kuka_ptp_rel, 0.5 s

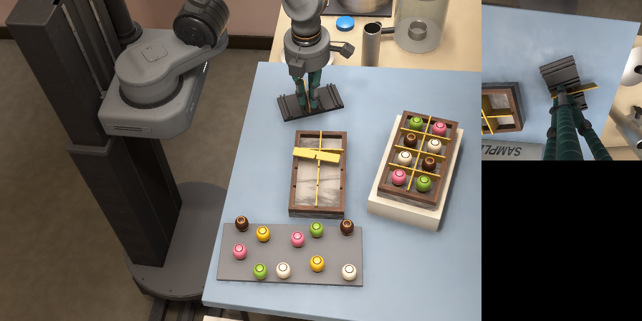R joints -42 50 11 137 -9 37 116, 419 73 881, 0 0 -100, -72 69 0, 18. Torso joints 704. Base. Camera 571 -888 1947, -21 57 -80, 97 19 -12

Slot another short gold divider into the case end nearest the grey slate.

PTP_REL {A1 0.02, A2 -0.04, A3 0.13, A4 -0.07, A5 -0.02, A6 0.01, A7 0.06}
GRIP(0.2)
